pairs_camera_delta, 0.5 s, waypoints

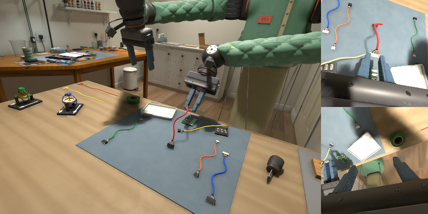R -66 -156 647, 12 80 59, -74 -33 59, 82. L 104 1 616, -44 88 -16, -84 -33 43, 19. Camera 338, 6 -90 -43

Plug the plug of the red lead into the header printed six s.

R: position x=+99 y=+33 z=-53 rotation rx=-0.4 ry=-0.6 rz=+0.0 | L: position x=+10 y=-22 z=+13 rotation rx=-18.1 ry=-1.3 rz=+11.5 grip=-19
